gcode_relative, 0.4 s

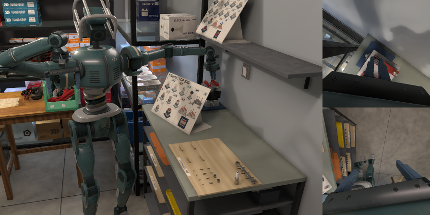R 360 -299 417, 0 0 -100, 0 -100 0, 110. L 117 851 205, 1 27 -96, 100 3 2, 12. Base. Camera 1558 -643 842, -75 53 -40, 58 82 1

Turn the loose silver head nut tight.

T2 G91 G1 X-0.4 Y0.6 Z-0.1 A0.5 B-0.2 C-33.9 S9.2
